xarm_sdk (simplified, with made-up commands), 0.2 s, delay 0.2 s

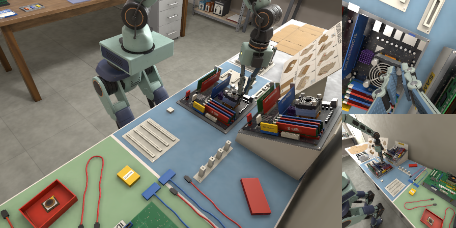R 503 135 94, 0 1 -100, 78 62 0, 11. Base. Camera 771 -612 630, -47 55 -69, 73 68 5
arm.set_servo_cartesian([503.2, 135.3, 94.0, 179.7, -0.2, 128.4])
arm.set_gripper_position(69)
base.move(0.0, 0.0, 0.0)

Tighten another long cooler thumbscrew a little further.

arm.set_servo_cartesian([503.7, 135.8, 94.0, 179.8, -0.2, 91.2])
arm.set_gripper_position(2)
base.move(0.0, 0.2, 0.0)
